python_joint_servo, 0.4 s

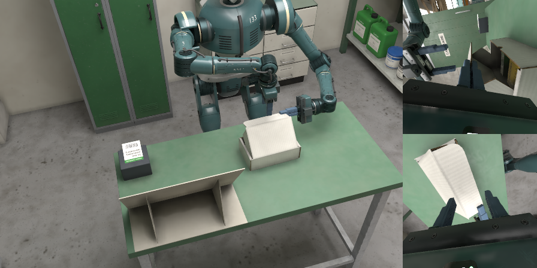R joints 101 14 -96 91 103 -85 -7, 437 10 1034, -3 4 -100, -99 12 3, 60. L joints 18 35 -27 92 128 -67 -19, 429 86 966, 0 -100 2, 38 -2 -92, 3. Torso joints 424. Base. Camera 1581 -503 2122, -70 14 -70, 26 96 -6
right.servo_j([1.769, 0.240, -1.683, 1.583, 1.797, -1.476, -0.123])
right.gripper.move(0.060)
left.servo_j([0.318, 0.610, -0.463, 1.609, 2.239, -1.176, -0.330])
left.gripper.move(0.003)
torso.move(0.424)
base.move(0.000, 0.000, 0.000)

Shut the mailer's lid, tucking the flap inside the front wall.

right.servo_j([1.671, 0.115, -1.699, 1.361, 1.813, -1.515, -0.337])
left.servo_j([0.308, 0.562, -0.435, 1.553, 2.204, -1.220, -0.655])
left.gripper.move(0.004)
